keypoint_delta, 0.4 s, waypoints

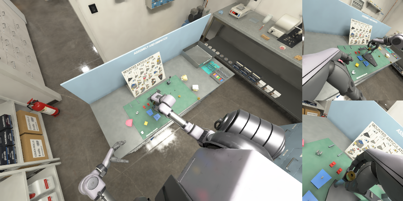R 32 814 339, -2 100 3, -72 -3 70, 35, tips 15 22 124, 23 72 125, 5 72 125, -11 40 66, -27 38 59. L -165 718 -37, 82 55 16, 32 -21 -92, 96, tips 15 12 123, 26 -105 124, 5 -106 125, -16 -106 122, -40 -102 103. Base. Head -48 66. Camera 962, 0 91 41, 100 0 0

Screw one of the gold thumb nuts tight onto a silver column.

R502497505512500536482500449t500499500i500501500m500501500r500500500l500500500 L500500501i500500500m500500500 B500500500
